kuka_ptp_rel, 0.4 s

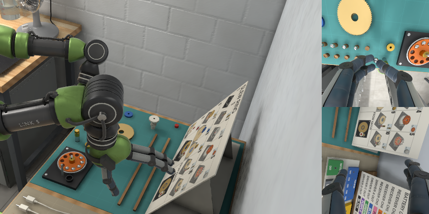R joints -17 20 88 0 -109 0, 639 -47 234, 59 19 -78, 75 23 62, 126, tips 0 -75 146, 12 74 147, -12 74 147. L joints 19 -8 95 36 -103 68, 379 259 70, 0 1 -100, -10 -99 -1, 2, tips 0 10 146, 12 -12 147, -12 -6 146. Torso joints 839. Camera 736 -551 854, -11 77 -62, 97 23 11

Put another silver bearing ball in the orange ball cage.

L: PTP_REL {A1 -9.55, A2 1.39, A3 -1.65, A4 -1.47, A5 -3.10, A6 -4.86}
L: GRIP(0.0)
